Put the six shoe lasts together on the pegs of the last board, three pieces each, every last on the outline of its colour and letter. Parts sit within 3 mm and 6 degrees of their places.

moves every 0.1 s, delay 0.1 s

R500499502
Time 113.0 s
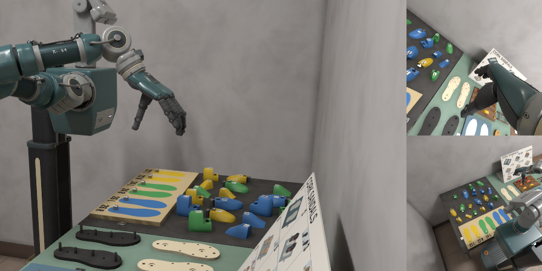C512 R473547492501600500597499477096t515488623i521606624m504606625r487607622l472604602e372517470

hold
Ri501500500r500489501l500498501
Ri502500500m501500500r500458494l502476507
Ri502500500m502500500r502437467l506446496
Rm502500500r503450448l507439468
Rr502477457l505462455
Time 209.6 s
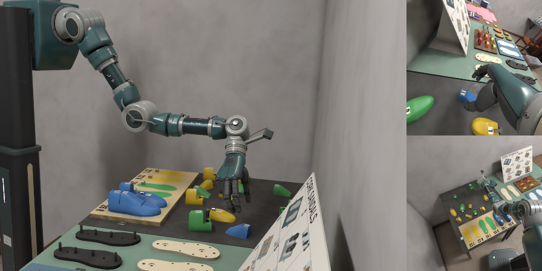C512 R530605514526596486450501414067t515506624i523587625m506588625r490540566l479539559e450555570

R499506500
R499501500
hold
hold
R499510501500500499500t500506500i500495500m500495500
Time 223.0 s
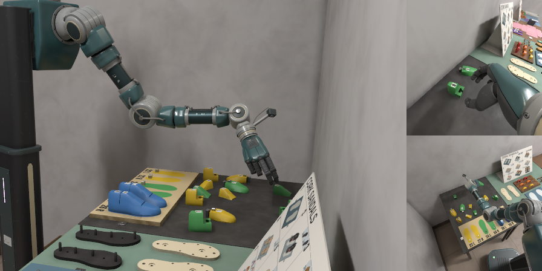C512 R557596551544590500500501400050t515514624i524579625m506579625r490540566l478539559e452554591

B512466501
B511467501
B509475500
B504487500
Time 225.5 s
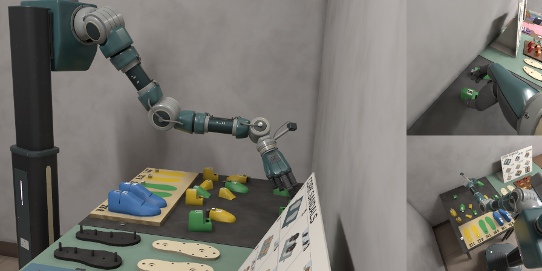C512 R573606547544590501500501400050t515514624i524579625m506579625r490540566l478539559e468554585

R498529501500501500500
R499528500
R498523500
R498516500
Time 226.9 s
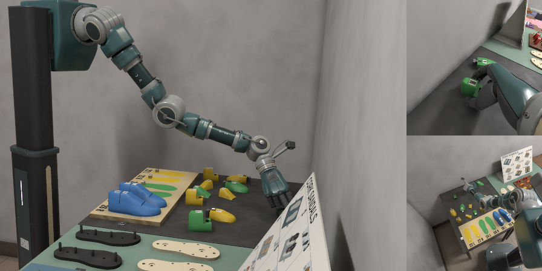C512 R573621547544590500499501400042t515518624i523575625m506575625r490540566l478539559e472551581

Ri500496500m500498500
Rt499499500i500496500m500501500
Ri500495500
Rt500506499i500498500m500496499
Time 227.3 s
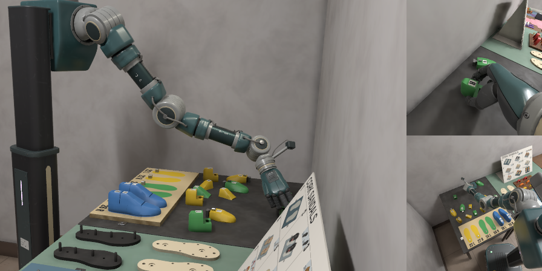C512 R573621547544590500499501400038t515519625i523571625m506573626r490540566l478539559e472551581

Rt501518497i499495499m500491498r500500498l501500498
Rt503527493i499491497m499488496r500500497
Rt503527493i499489497m499488496l501501497
R498497499t502527493i499487497m499486496r500500497
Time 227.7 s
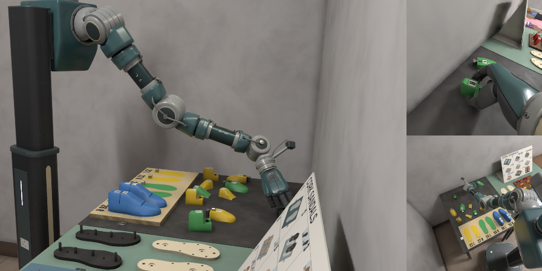C512 R573621547544590500499501400035t515521624i523569625m506572625r490540564l479539558e472551581

R498489499t502526493r500500497l500500498
R497479500500499500500l500500498
R492469502500495500500r500500497l500500498
R484464504500490500500
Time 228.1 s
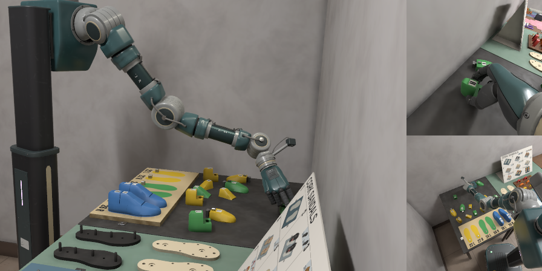C512 R573618547544590500500501400034t516521624i524569626m506572625r490540561l479540555e470553582

R471469507501482500500r500501497l500501498
R460477509501474500500
R452487511500469500500
R450493512500466499500i498488496r500501498l500501498e434521467
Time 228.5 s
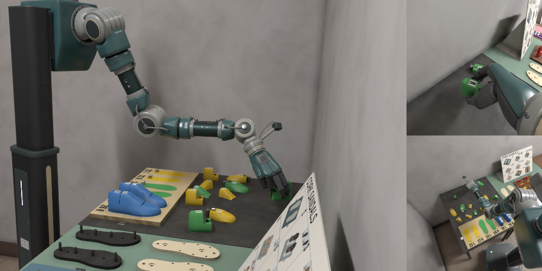C512 R562606550542590511523502403034t516521624i524569626m506572625r490541558l478541553e453563584

R449498513500465499500e434513455
R449499513500465500500e438504446
R449500514501465500500
R449500514501464500500
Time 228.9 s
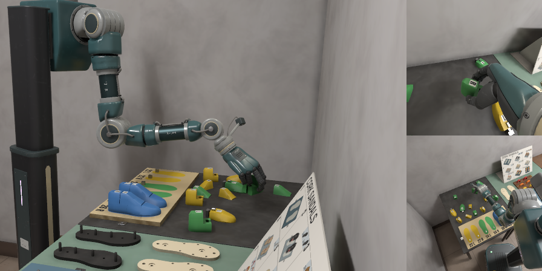C512 R542604555533590528565500424034t516521624i523569625m506571625r490542556l478542551e426569568

R448500514501464500500r499501500
R449500514501465500500e462467429
R450500514501465500500e475451416
R450501514501465501500e487441416
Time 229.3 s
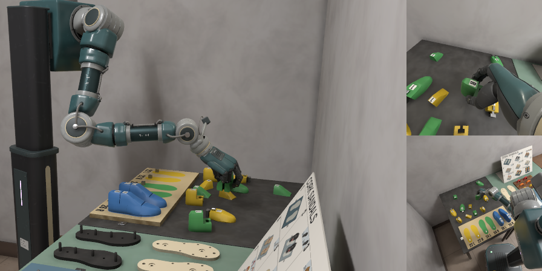C512 R520604561516590540593500464034t516521624i523569625m506571625r490542556l478542551e406561543

R449501514501465501500
R449501515501465501500e502449448
R449501516501465501500e499467470
R450501516501465501500t501526492e492486491
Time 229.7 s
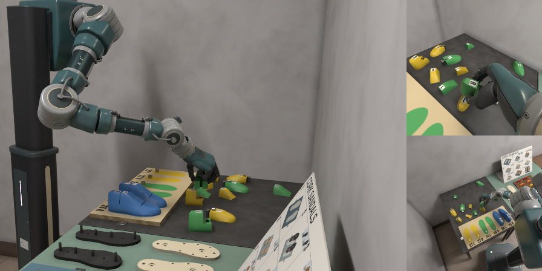C512 R499604567495590543599500512034t516521624i523569625m506571625r489543556l478542551e403539515

R450500517501465500500e493493497
R450500517501465500500e499490493
R450500517501465501500e499496497
R450501516500465501500e500499499
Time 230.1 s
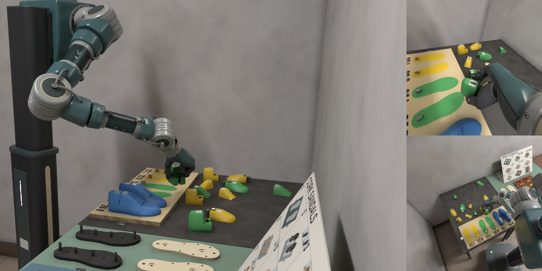C512 R478604573476590536582499558034t516521624i523569625m506571625r489543556l478542551e399533512

R451502517500466501500e504498497
R452504516500467501500e504503501
R458509514500471501500e504508505
R466514512500477501500e506508504
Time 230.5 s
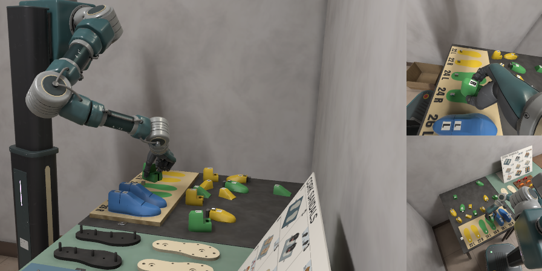C512 R457604579462590520546499589034t516521624i523569625m506571625r489543556l478542551e399533512

R479516507499485501500
R491516503
R498511501
R499505501500500500500
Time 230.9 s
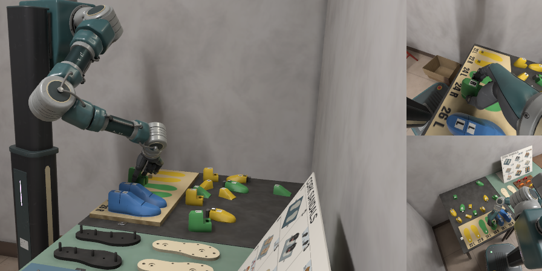C512 R447610581458590511524500597034t516521624i523569625m506571625r489543556l478542551e401535513

hold
Rt500526493m500487495
hold
hold
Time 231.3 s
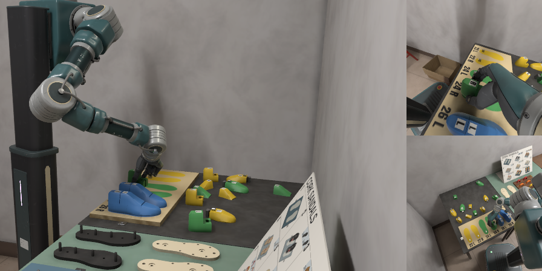C512 R447611581458590511524500597034t515521624i523569625m506571625r489543556l478542551e401536514

R501500501
R501501502
hold
hold
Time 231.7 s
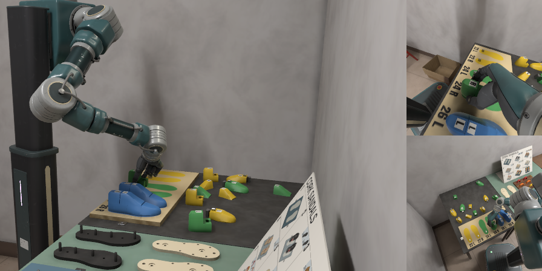C512 R447611581458590511524500597034t514521624i523569625m506571625r489543556l478542551e401536514

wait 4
R500500502
R500501504499499499500
R500503504499499498500
R500504503
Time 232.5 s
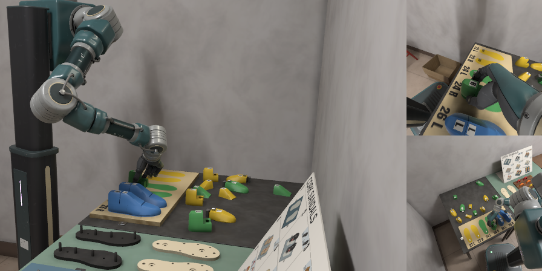C512 R447612582458590510524500597034t514521624i523569625m506571625r489543556l478542551e401536514

R500505501
R500506501t503527492
R500506501
R500506502
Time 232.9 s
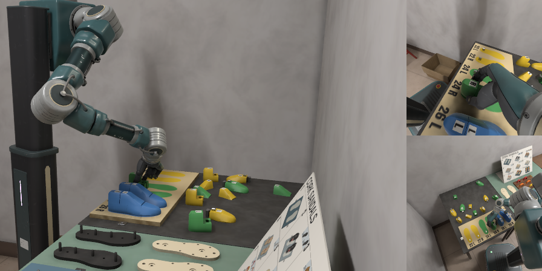C512 R448614582459591510524500597034t514521624i523569625m506571625r489543556l478542551e401537515

R500506502
R500506501
R500505501
R499505501
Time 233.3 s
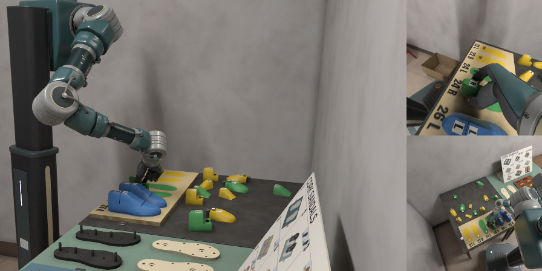C512 R448617582459591510524500597034t515521624i523569625m506571625r489543556l478542551e402539515

hold
hold
R500500501
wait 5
Rt501516497i500493499m500492498
R500499501t500503500i500499500m500499500
Rt500499500i500501500m500501500
R499498501t500499500i499501500m500501500
R500490501t500499500i500502500m500502500
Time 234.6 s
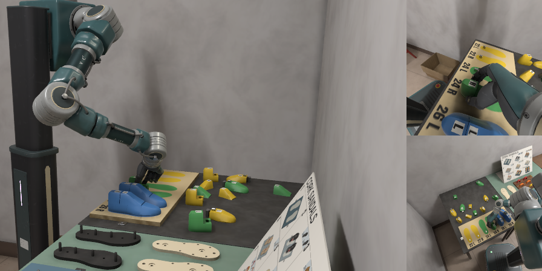C512 R448617582459591510524500597037t515519625i523570625m506572625r489543556l478542551e402539516

R502481500500501500500t500498500i500503500m500502500
R509473496500506500500t500494500i500508500m500507500r500499502l500499502
R519471490500512500500t500490500i500512500m500511500r500499504l500499503
R532477483500520500500m500509500r501497505l501498506
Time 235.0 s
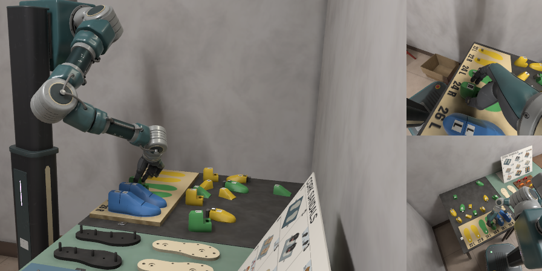C512 R449611582460591511526500596043t515517625i523574625m506576625r490542556l478542551e401536514

R542486477500526500500i501506500r500499506l501499504
R548493474500530501500t500499500
R549497474500531500500r500501503l500500502
R550500474500531500500r500500502
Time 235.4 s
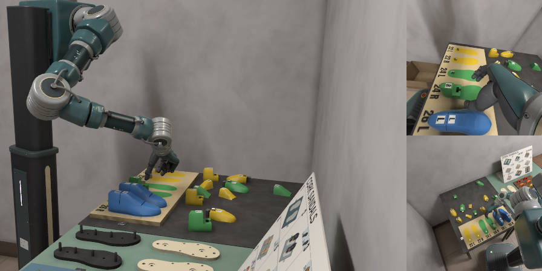C512 R465604573465591524557500582060t515509625i524584625m506585625r490540563l478540556e398534513

R549501474500531500500r500500502l500500502
R549501474499531500500
R549500474499532499500
R549500475499532499500l501499501
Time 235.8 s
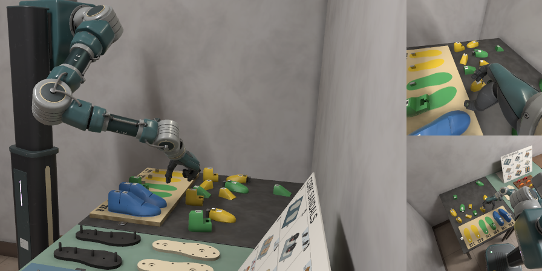C512 R486604562478590537586501550060t515509625i524584625m506585625r490540565l478540559e400538516

R549501475500531500500e513517512
R550500475500531500500e517520515
R550500475499531499500
R550500475498532499500
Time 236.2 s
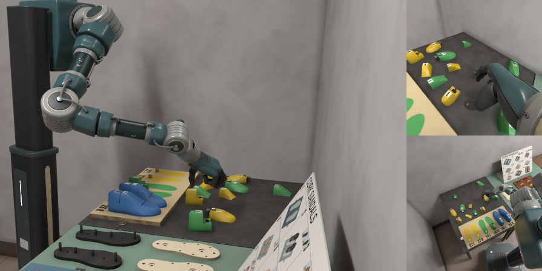C512 R507604552495590544600501508060t515509625i524584625m506585625r490540566l479539559e405544520

R549500476499532500500
R549500476499532500500
R549500476499531499500
R550500476499531499500
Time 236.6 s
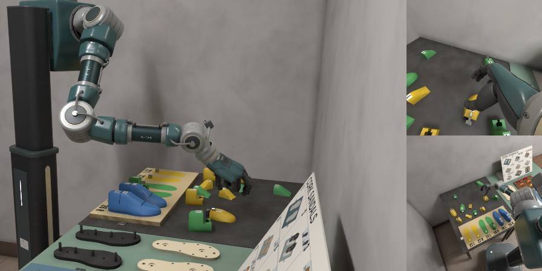C512 R528604541514590542594501465060t515509625i524584625m506585625r490540566l479539559e415554530

R550500477499532500500
R550500477499532500500
R550499477498532500500
R549499477498531500500
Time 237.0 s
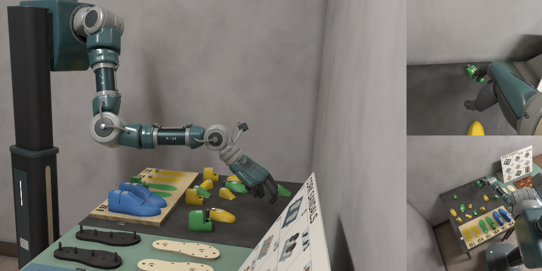C512 R549604531531589532570502428060t515509625i524584625m506585625r490540566l479539559e434562546

R546500479498529500500
R539503482499525500500
R531505485499520500500
R519508491498512500500
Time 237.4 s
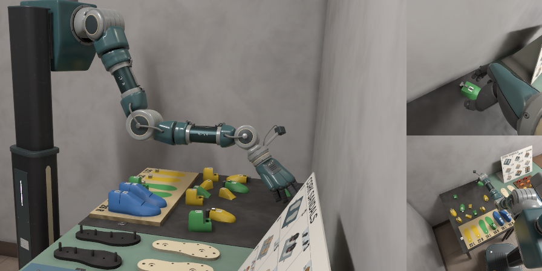C512 R568605522541590518537502407060t515509625i524584625m506585625r490540566l479539559e458558559

R508509496498506500500
R500507500
hold
hold
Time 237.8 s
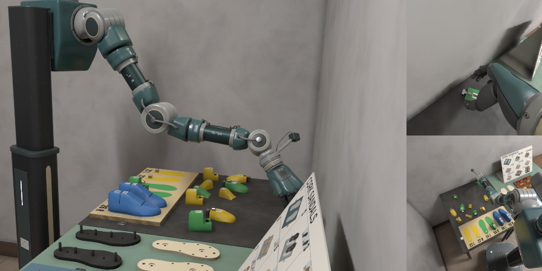C512 R574609519542590512525501403060t515509625i524584625m506585625r490540566l479539559e466554561

R499499500
hold
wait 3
R498498499
R498497499
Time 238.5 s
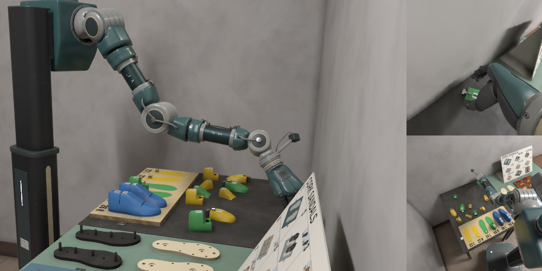C512 R574609519542590511525500403060t515509625i524584625m506585625r490540566l479539559e466553561

hold
hold
hold
R498510500
R498521500500500499500
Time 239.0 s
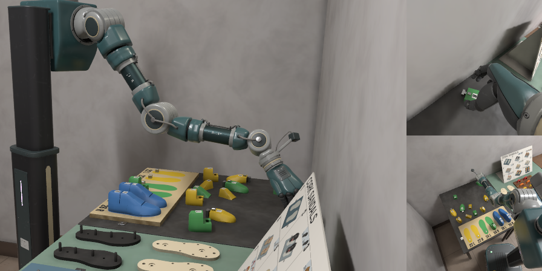C512 R573609519542590511525500403060t515509625i524584625m506585625r490540566l479539559e466554561

R498527500
R499526500
R498522500
R498516500
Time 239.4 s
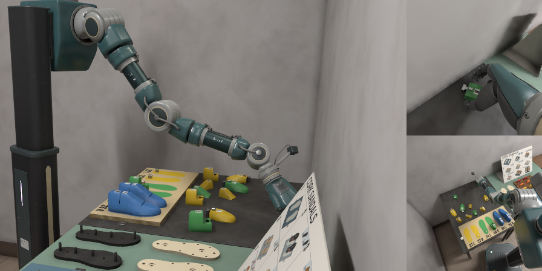C512 R573620519543590512526500403060t515509625i524584625m506585625r490540566l479539559e469552560

R498508500
hold
hold
hold
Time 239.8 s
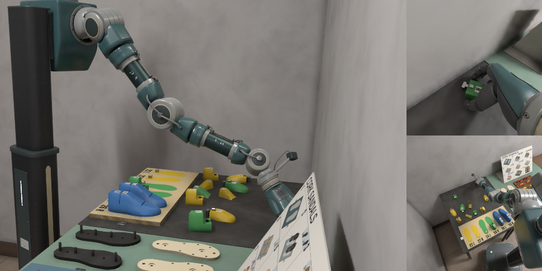C512 R573623519543590511526500403060t515509625i524584625m506585625r490540566l479539559e471550560

Rt500502500i500497500m500497500
Rt500504500i500495500m500495500
Ri500495500
R498499501t500504500i500495500m500495500
Rt500504500i500495500m500495500
Rt500504500i500495500m500495500
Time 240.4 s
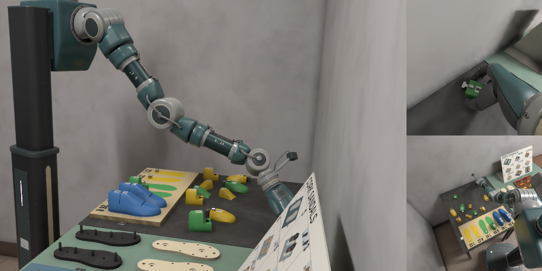C512 R573623519543590511526500403052t515513625i524579625m507581625r490540566l479539559e471550560

Rt500499500i500495500m499500500
Ri500495500
Rt500505499i500498499m499497499
Rt501518497i499495499m500492499r500500498l500501498
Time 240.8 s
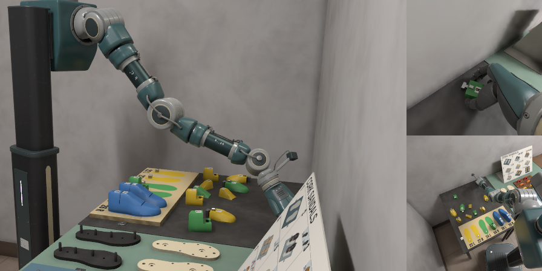C512 R573623519543590511526500403049t515513625i524573626m506580625r490540566l479539559e471550560

Rt502529494i498490498m500487497r500500497l501500497
Rt502530493i498487497m500486497l501500497
R498497500t502529493i499485497m499484496r500500497l501500498
R498489500r500500497l500500498
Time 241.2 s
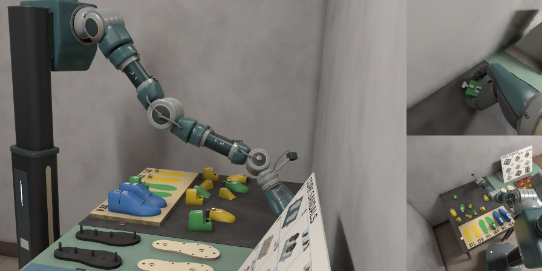C512 R573623519543590511526500403044t515517624i523574625m507579625r490540563l479539557e471550560

R498479501l500500498
R494468503501496499500i498486497r500500497l500500498
R486463507501491500500
R471467513500482500500t502530493r500501497l500501498
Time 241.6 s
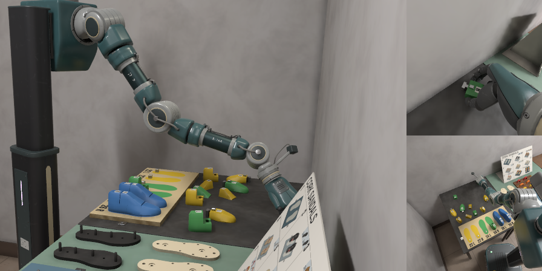C512 R573616519543589513527501404044t515516624i524573625m506578625r490540560l479539554e466553561

R460475520500474500500e443521477
R451487524500468501500
R449493526500465501500r500501498l500501499
R448499527500464501500
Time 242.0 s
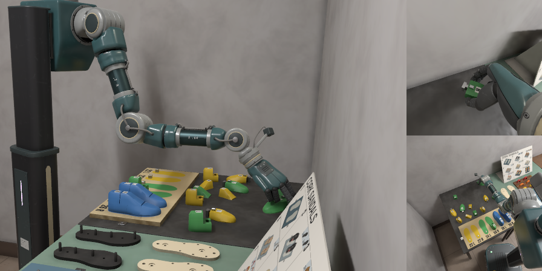C512 R558606527536590525556500417044t515516624i523573625m506578625r490541558l478540552e444562553

R449500527500464500500
R449500527500465500500r499502499l500501499
R449500528501465500500
R450500528501465501500
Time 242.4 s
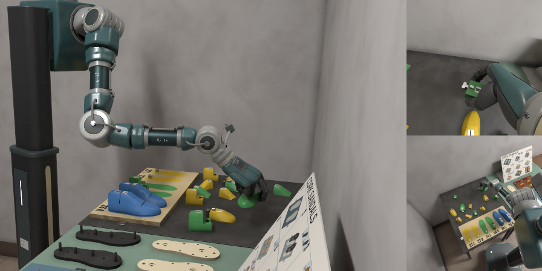C512 R537605538520591537589500454044t515516624i523573625m506578625r490542556l478541551e422558536

R449501528500465501500
R450500528500465500500
R450500528500465500500
R450500529500465500500
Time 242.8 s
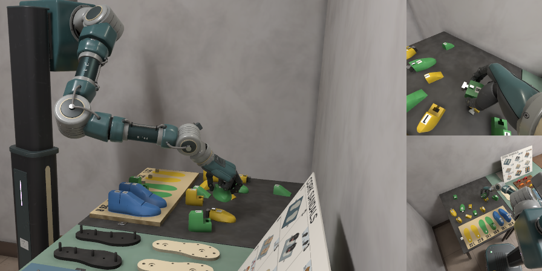C512 R515605549500591541600500501044t515516624i523573625m506578625r489543556l478542551e410547521

R450501529500465501500
R450501529500465501500
R450500529500465500500
R450500530500465500500
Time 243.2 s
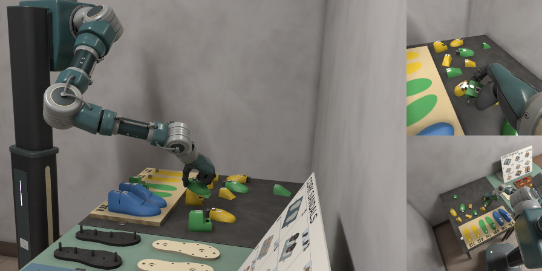C512 R494605560481591536588500548044t515516624i523573625m506578625r489543556l478542551e406539515

R449501530500466500500
R451501530500467500500
R453502528500468500500
R460505524500472501500
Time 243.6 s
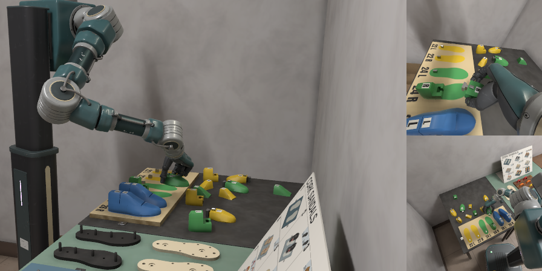C512 R473605572467592523556499583044t515516624i523573625m506578625r489543556l478542551e405536512

R467508519500477501500
R480511512500486500500t501530493m500486497
R490512506500494500500
R497509502
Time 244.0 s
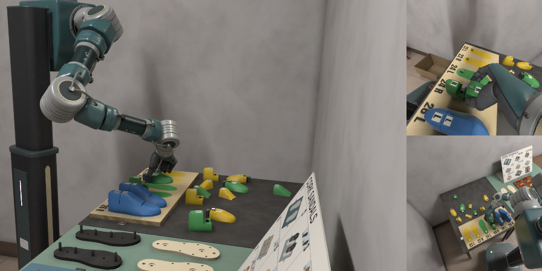C512 R459608579462592511526499596044t515516624i523573625m506578625r489543556l478542551e409535511

hold
R500501501499500500500
R500500501
hold
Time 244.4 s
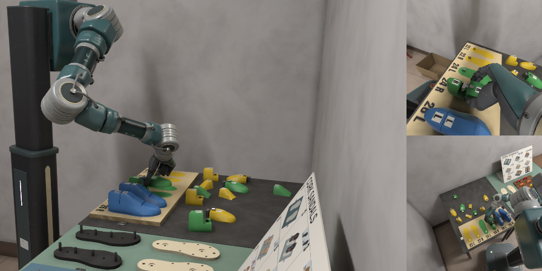C512 R459610579462592510525499597044t514516624i524573625m507578625r489543556l478542551e409536512

hold
hold
R501500501
R501501502
hold
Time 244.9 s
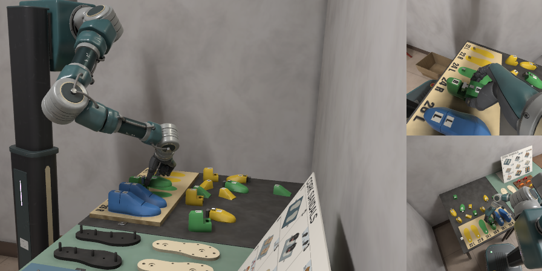C512 R459610579462592510525500597044t514516624i524573625m507578625r489543556l478542551e409536512

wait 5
R500500501
R500501501500501501500t503529493m500485496
R500503501
R500504501500501500500
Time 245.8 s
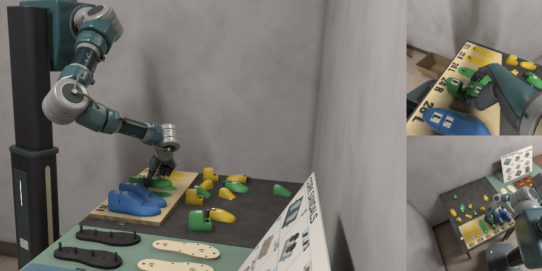C512 R459611579461592510526500597044t514516624i524573625m507578625r489543556l478542551e410537512

R500505501
R500506501
R500506501
R500506501
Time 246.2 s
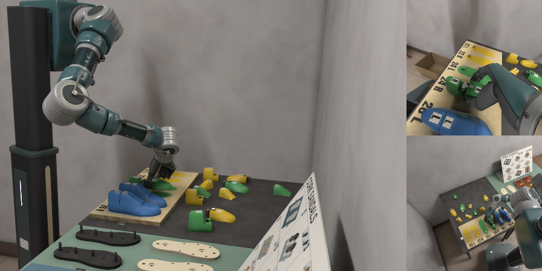C512 R459613579461591511526500596044t514516624i524573625m507578625r489543556l478542551e410538513

R499506501500500500500
R499505501
R499505501
R500506501
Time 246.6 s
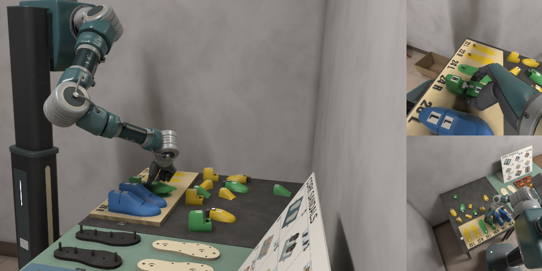C512 R459616579461591511526500596044t514516624i524573625m507578625r489543556l478542551e410539514

R500506501
R500506501t504529493m499485496
R499505502500499500500
R499504502
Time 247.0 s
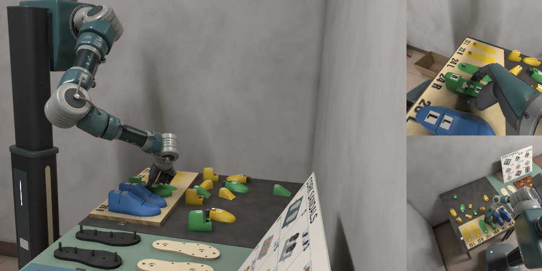C512 R459618579461591511526500596044t514516624i524573625m507578625r489543556l478542551e410540515

R500502501
hold
hold
Rt501517497i499492498m500492498
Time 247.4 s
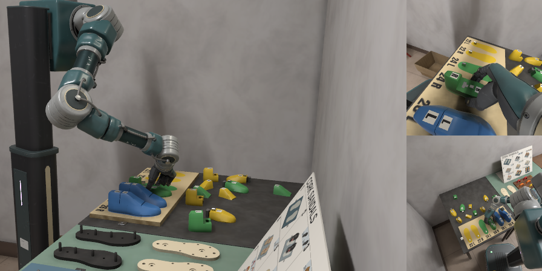C512 R459619580461591511526500597045t515515625i524573625m507578625r489543556l478542551e411540515

R500499501t500502500i500499500m500499500
Rt500499500i500501500m500501500
R500497501t500499500i500502500m500502500
R499490501t500499500i500502500m500502500
R501480502t500498500i500503500m500502500
R508472503499501498500t500493500i500509500m500507500r500499502l500499501
R518468504499501496500t500495500i500509500m500505500r500498506l501498505
